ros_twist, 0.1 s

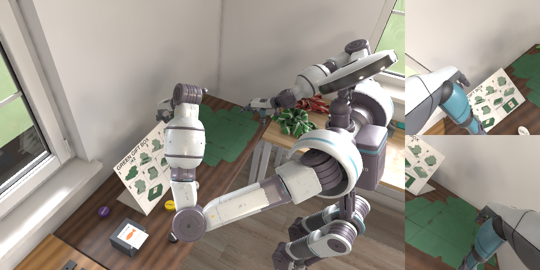R 554 -260 164, 23 2 -97, 97 11 23, 85, tips 22 -14 152, 22 130 153, 8 54 93. L 645 309 454, 0 0 -100, -100 0 0, 85, tips 21 14 152, 22 -129 153, 8 -55 93. Base. Camera -73 1025 1361, 44 -57 -69, -79 -62 1

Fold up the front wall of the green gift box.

right_twist: {linear: {x: 0.000, y: 0.000, z: -0.025}, angular: {x: 0.00, y: 0.00, z: 0.00}}
right_gripper: {position: 0.078}
right_thumb: {thumb_x: 0.003, thumb_y: 0.031, thumb_z: 0.004}
right_index: {index_x: 0.000, index_y: -0.060, index_z: 0.010}
right_middle: {middle_x: 0.000, middle_y: 0.000, middle_z: 0.000}
left_twist: {linear: {x: 0.009, y: -0.105, z: -0.090}, angular: {x: 0.01, y: 0.04, z: -0.35}}
left_gripper: {position: 0.085}
left_thumb: {thumb_x: 0.000, thumb_y: 0.000, thumb_z: 0.000}
left_index: {index_x: 0.000, index_y: 0.000, index_z: 0.000}
left_middle: {middle_x: 0.000, middle_y: 0.000, middle_z: 0.000}
cmd_vel: {linear: {x: 0.000, y: 0.000}, angular: {z: 0.00}}
